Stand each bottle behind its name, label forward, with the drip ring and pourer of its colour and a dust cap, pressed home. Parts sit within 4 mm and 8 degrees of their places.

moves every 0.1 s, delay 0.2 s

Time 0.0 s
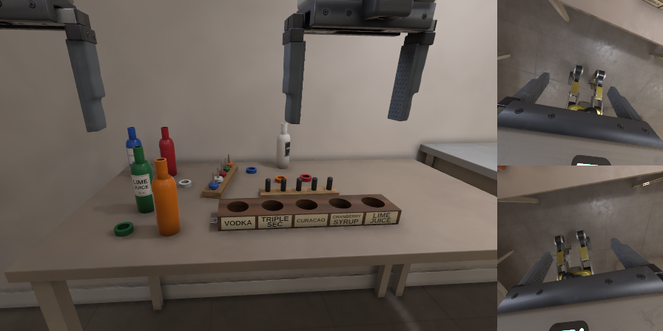C520 R525510314500600500599500517110e578477270 L448511302500600500599500517110e411477244 E491520

hold
R500498500 L500498500
R500494500e500494500 L500494500e500494500
R500489500e500488500 L500489500e500488500
R500484500e501483500 L500484500e500483500
R500480500e500480500 L500480500e500480500
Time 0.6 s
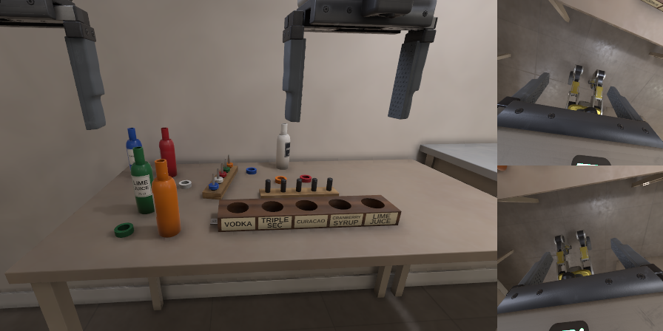C520 R525510314500600500599500517110e578478270 L448511302500600500599500517110e412478244 E491520

R500475500e499478500 L500475500e501478501
R500474500e498478500 L500474500e502478501
R500477500e499479500 L500477500e501479500
R500479500e500480500 L500479500e500480500
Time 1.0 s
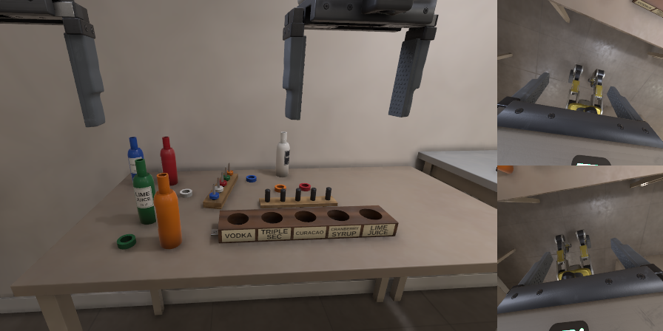C520 R525509314500600500599500517110e577478270 L448509302500600500599500517110e412478244 E491520

R500481500e501480500 L500481500e499480500
R500481500e501480500 L500481500e499480500
R500480500e500480500 L500480500e500479500
R500480500e500480500 L500480500e500480500
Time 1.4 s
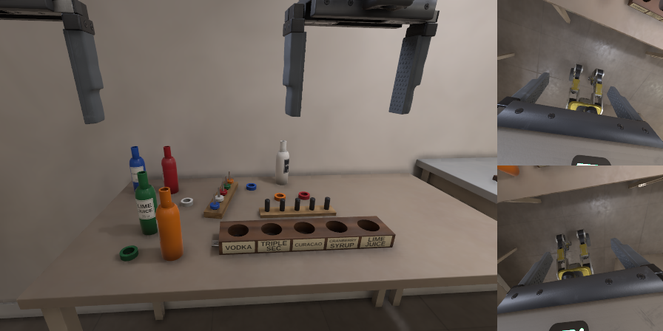C520 R525509314500600500599500517110e577478270 L448509302500600500599500517110e412478244 E491520

R500480500e500480500 L500479500e500480500
R500481500e500480500 L500481500e500480500
R500480500e500480500 L500481500e500480500
R500480500e500480500 L500480500e500480500
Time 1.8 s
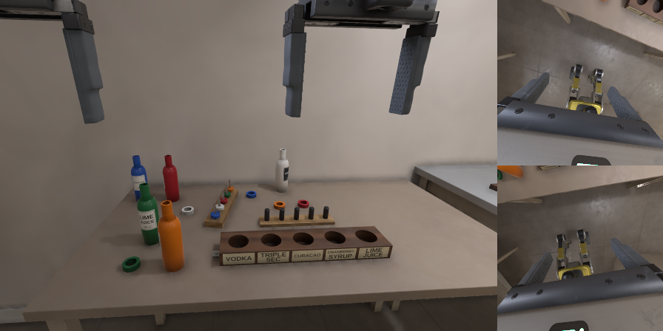C520 R525509314500600500599500517110e577478270 L448509302500600500599500517110e412478244 E491520

R500480500e500480500 L500480500e500480500
R500480500e500480500 L500480500e500480500
R500480500e500480500 L500480500e500480500
R500480500e500480500 L500480500e500480500
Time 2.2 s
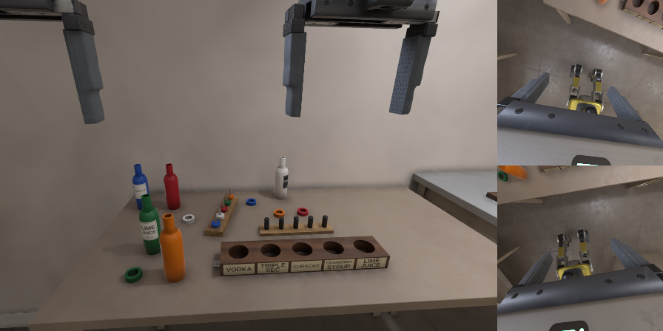C520 R525509314500600500599500517110e577478270 L448509302500600500599500517110e412478244 E491520

R500480500e500480500 L500480500e500480500
R500482500e501480500 L500482500e499480500
R500487500e502481500 L500487500e498481499
R500493500e502488500 L500493500e498488499
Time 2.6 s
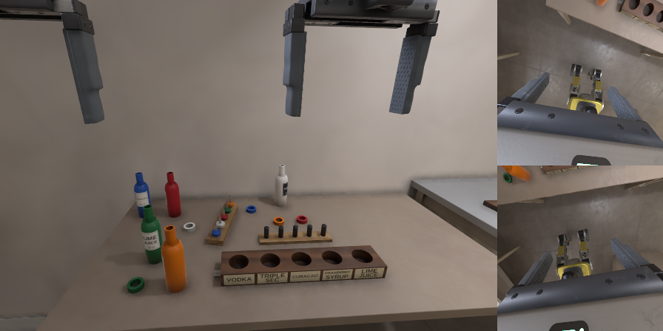C520 R525509314500600500599500517110e577478270 L448510302500600500599500517110e412478244 E491520

hold
hold
hold
L501500501
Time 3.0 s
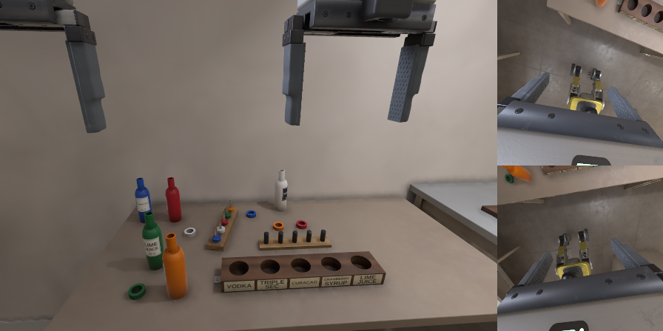C520 R525510314500600500599500517110e578477270 L448511302500600500599500517110e411477243 E491520

L501503503500500501500
L501508506499501502500e500504509
L502513509499501503500e499507516
L503517513499502504500e499509520
L504521515498502504500e500512524
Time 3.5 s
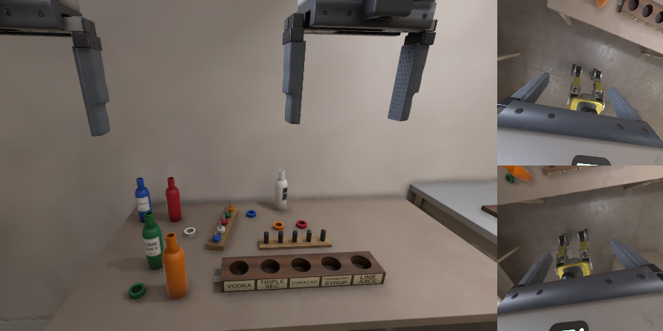C520 R525510314500600500599500517110e578477270 L449514304497600499599503516110e411479247 E491520

L506526517498502504500e501516528
L507529520499503504500e501520530
L509532521499503504500e501524532
L511535520500503503500e501529533
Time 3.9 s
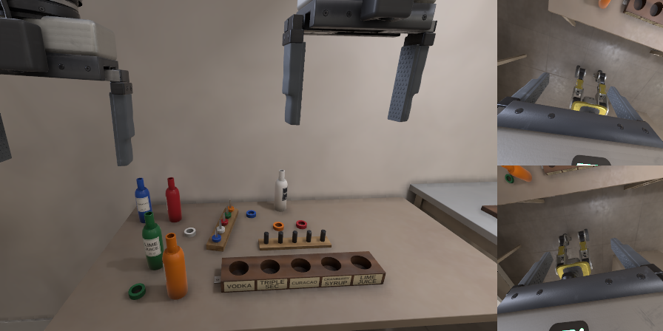C520 R525511314500600500599500517110e578477270 L451524311492600497599509513110e412486259 E491520

L512538520500503502500e500533532
L513539520500503501500e501536531
L514539519501502500500e502538529
L515539517502501498500e501540525
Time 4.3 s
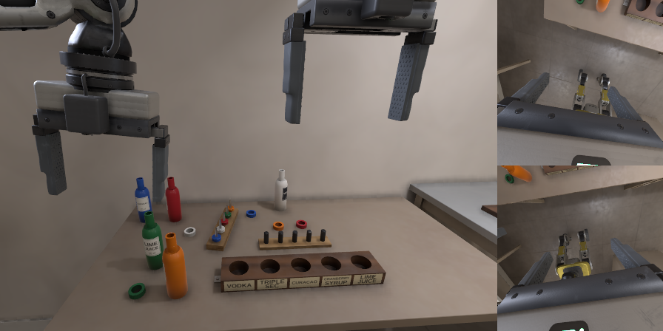C520 R525510314500600500599500517110e578477270 L456541321487599497599513507110e412499273 E491520

L515538514502499497500e502541522
L514536513501498497500e503542519
L513534511501498496500e502543515
L512532509501498496500e502539511
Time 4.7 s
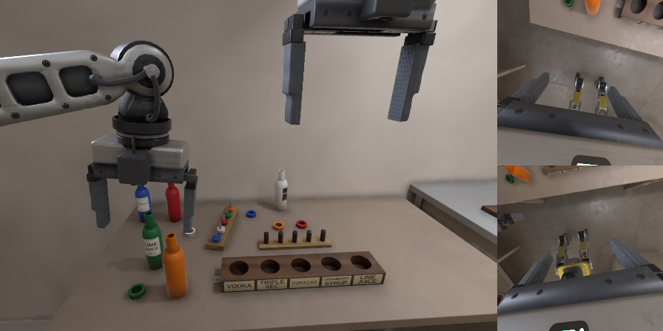C520 R525510314500600500599500517110e578477270 L463558327490600498599510508110e413517283 E491520

L510528508501497496500e503535508
L509524506501496496500e502532505
L507521504501496496500e501527503
L505516503501497497500e500520501
